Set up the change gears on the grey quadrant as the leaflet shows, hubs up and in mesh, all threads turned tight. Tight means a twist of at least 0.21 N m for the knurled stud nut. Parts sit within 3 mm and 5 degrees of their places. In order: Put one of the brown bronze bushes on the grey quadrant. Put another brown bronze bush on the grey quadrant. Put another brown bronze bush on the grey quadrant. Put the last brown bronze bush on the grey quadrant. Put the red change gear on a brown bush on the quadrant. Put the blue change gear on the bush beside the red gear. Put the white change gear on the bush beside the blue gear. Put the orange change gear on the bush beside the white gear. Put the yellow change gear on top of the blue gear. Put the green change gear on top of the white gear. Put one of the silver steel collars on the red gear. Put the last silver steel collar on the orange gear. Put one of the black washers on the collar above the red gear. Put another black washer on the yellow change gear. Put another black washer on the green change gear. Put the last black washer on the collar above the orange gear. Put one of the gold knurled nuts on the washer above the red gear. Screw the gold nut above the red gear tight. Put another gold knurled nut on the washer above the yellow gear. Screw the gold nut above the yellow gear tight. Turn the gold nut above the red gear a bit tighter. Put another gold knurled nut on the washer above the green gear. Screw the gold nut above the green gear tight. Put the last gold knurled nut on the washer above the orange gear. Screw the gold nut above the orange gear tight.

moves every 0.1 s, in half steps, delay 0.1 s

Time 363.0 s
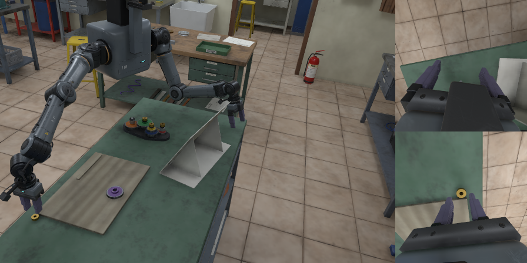C533 R361751472500600501404499527038e374662547 L580745650527594479438500422094e491724702

R497546497
R500530497497500500461
R501514499
R501504499500500500500
hold
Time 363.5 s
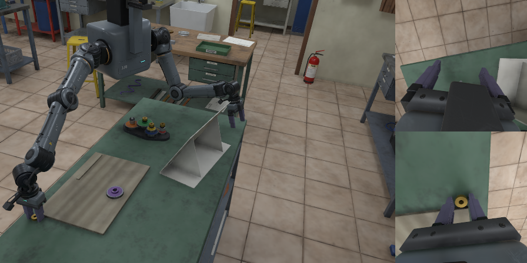C533 R361760472500600500404500527029e375669548 L580745650527594479438500422094e491724702

hold
hold
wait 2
R500476500
R500444500
R500412500500498500500
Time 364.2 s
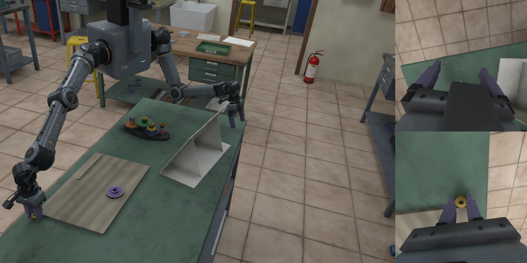C533 R361756472500600500404500527026e375669548 L580745651527594479438500422094e491724702

R502400507500496500500
R516424525503482500500e434422502
R531456541503466500500e404434514
R537472546503458500500
R547480553501450499500
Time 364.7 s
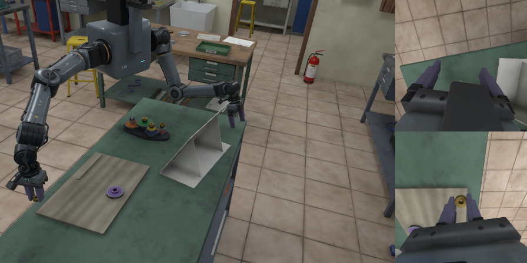C533 R366737478500600500400500509026e361650548 L580744650527594479438500422094e491724702

R561492567500436500500
R568498580500426500500
R571500582501422499500
R573500581501422499500
R571500582501422499500
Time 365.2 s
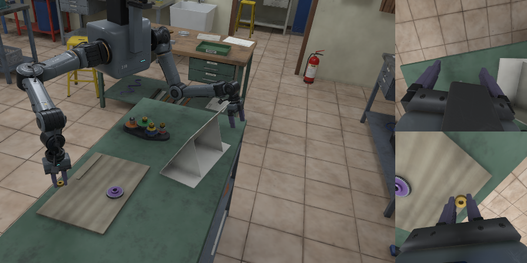C533 R383735497499600499416499445026e343648555 L580745650527594479438500422094e491724703

R571500582503422500500
R571502582503422500500
R571502582503422500500
R570500584503422500500
R571500582501422499500
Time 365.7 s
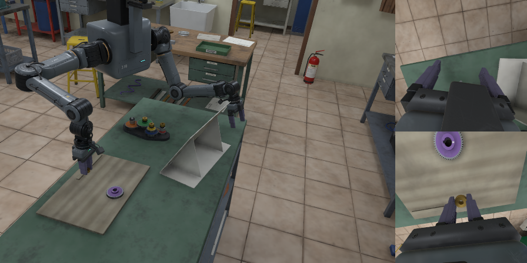C533 R402735520499600499477499403026e341648555 L580745650527594479438500422094e491724703

R571502582501422499500
R570502581501422501500e544482480 Le500502500
R570500581501422501500e554476478
R571498580501424499500e556478480
R570500581501424499500e565480481
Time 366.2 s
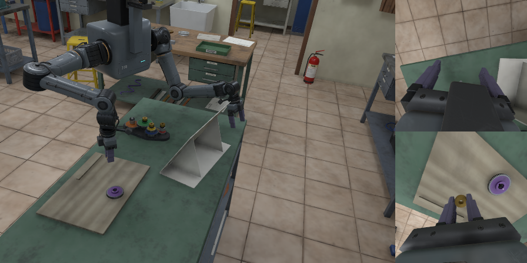C533 R422735543500600499550499414026e352645551 L580745650527594479438500422094e491724703

R568500582501424501500
R570500581501422501500
R568500580501424499500
R565500577501430499500e588482495
R555500565500440500500
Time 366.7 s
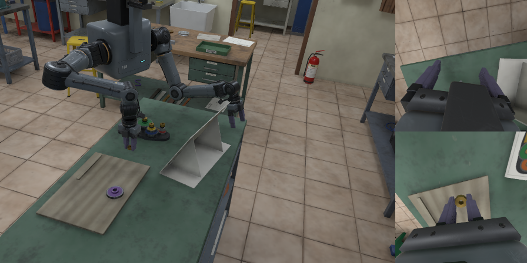C533 R441736565500600500595499470026e373640546 L580745650527594479438500422094e491724703

R544498550500452500500
R533498538500464500500
R523500526500474500500
R517500517501482499500
R512500511501488499500
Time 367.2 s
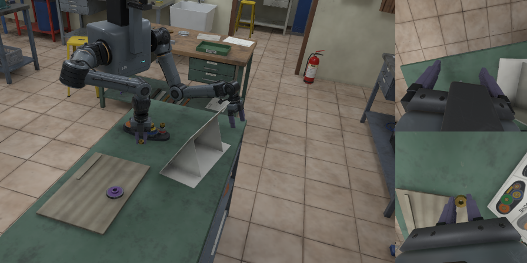C533 R451736577500600499600500508026e391637547 L580745650527594479438500422094e491725702

R507500507500494500500
hold
hold
hold
B500501499
B496508493
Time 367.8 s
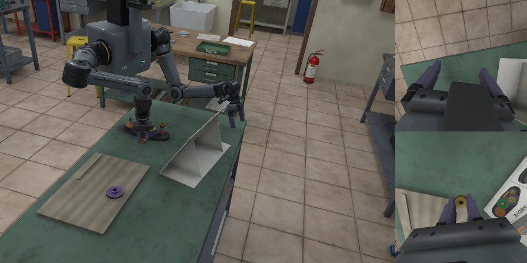C533 R452736578500600500599500512026e393637547 L580745650527594479438500422094e491725702

B491520483
B486534472
B482544463
R502500504500498500500 B479549458
B477549458
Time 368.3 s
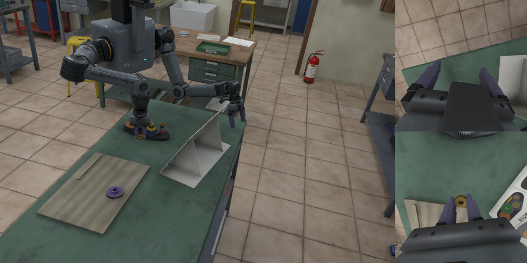C533 R448736589501600500600499504026e386637563 L581745651525594477432500427094e497725710

B479544462
R500500500 B483535470
B489523480
B495510491
B495507493
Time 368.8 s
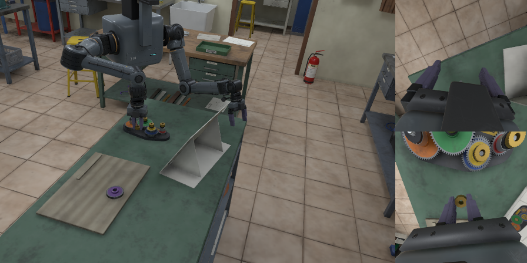C533 R442736610501600500600499492026e377637591 L582745654522594474423500436094e505725722

B488516484
B478529472
B470539463
B467544459
B468544458
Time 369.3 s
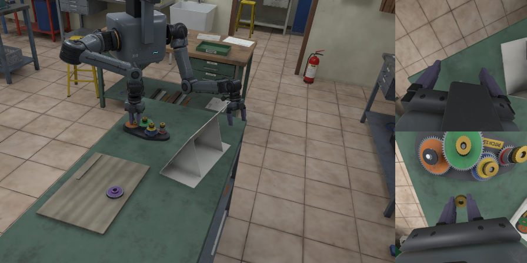C533 R436735622500600500599499484026e370637609 L579745655520594472418500443094e509725730

B471539462
B477530470
B485519481
hold
hold
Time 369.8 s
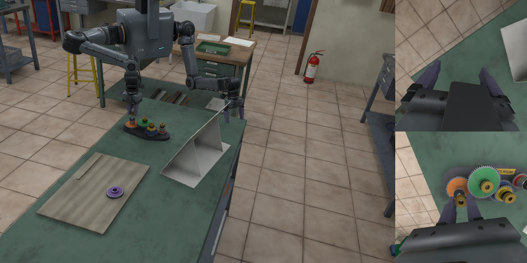C533 R430736645500600500596499471026e362637640 L576745659516594470412500453094e516725742

hold
hold
hold
hold
hold
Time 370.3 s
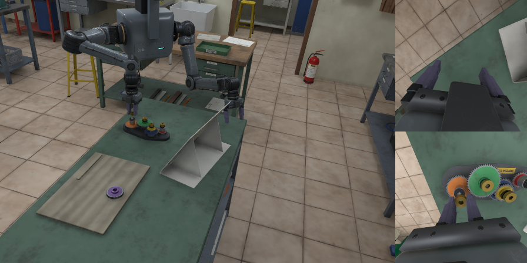C533 R430736644500600500596500471026e362637640 L576745658516594470412500453094e515725742

R500500500500498500500
R497502501500490500500
R497502501500482500500
R497502501502478501500
R497504501502480501500
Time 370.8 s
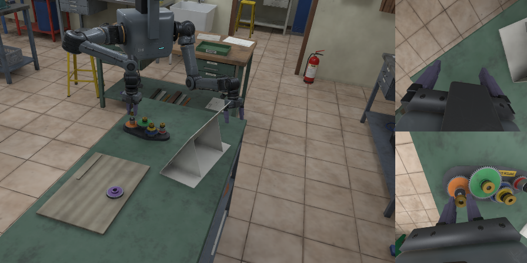C533 R429736644500600500598500478026e362637640 L576745658516594470412500453094e516725742

R497508501500488500500
R497510501
R497510501
R500510500
R500512500
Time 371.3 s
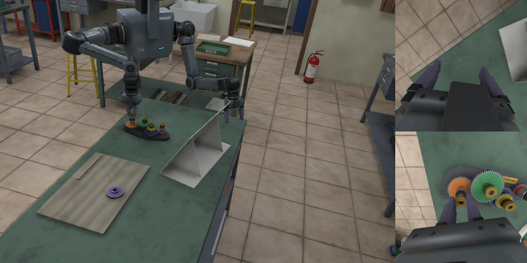C533 R429738645500600500599500488026e362638640 L576745658516594470411500453094e516725742

R500512500
R500510500
R500510500
R500508500
R500500500
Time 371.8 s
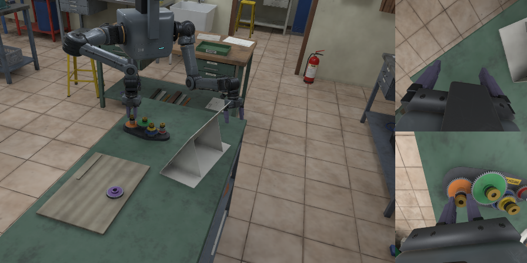C533 R429741645500600500599500488026e363640639 L576745658516594470411500453094e516725742

R501500498
hold
hold
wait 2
R501500498500550500500
R501500498500600500500
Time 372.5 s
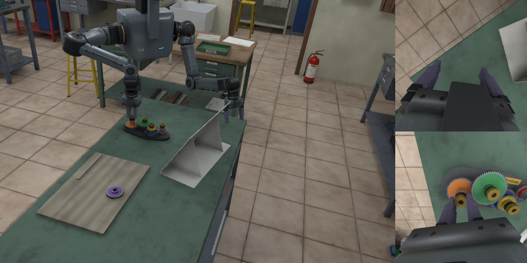C533 R429741645500600500599500483026e363640639 L576745658516594470411500453094e516725742

R501500498500616500500
R501500498500616500500e500506500
R501500498500616500500
R501500498500618500500
R501500496500618500500
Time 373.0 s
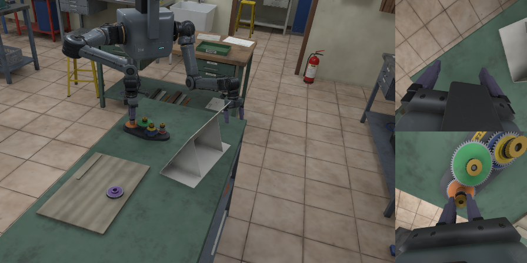C533 R429741645500600500529500404026e362643639 L576745658516594470411500453094e516724742

R503500497500618500500e498508499
R501500496500618500500
R501500496500616500500e500498500
R501500496500616500500e506490500
R501500496500618500500
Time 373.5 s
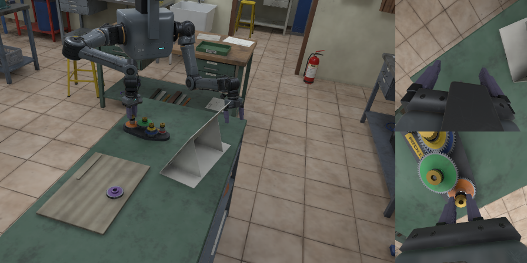C533 R429741645500600500427500432026e361645639 L576745658516594470412500453094e516725742

R501500496500618500500e500504500
R501500496498618499500
R501500496498618499500e500494500
R499500496500616500500e502488501
R499500496500616500500
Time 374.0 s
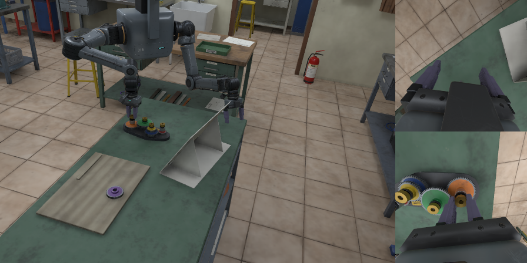C533 R429741645500600500407500537026e361645639 L576745658516594470412500453094e515724742

R499500496500618500500
R499500496500618500500e502506501
R499500497499616502500e503494499
R499500497499618502500e507488498
R499500497500610500510
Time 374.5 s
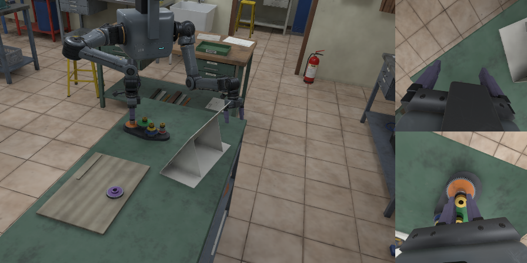C533 R429741645500600500492500600026e361645639 L576745658516594470411500453094e516725742

R499500497500568500500
hold
hold
hold
hold
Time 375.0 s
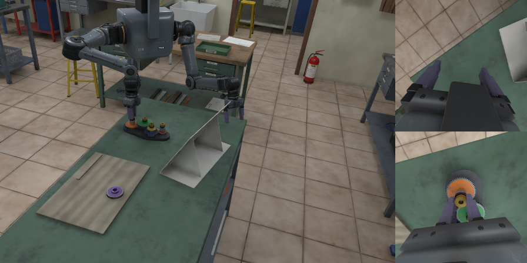C533 R429741645500600500533500594026e361645639 L576745658516594470411500453094e515724742

hold
hold
R500500500500492500500
R500500500500450500500e506488500
R500500500500406500500
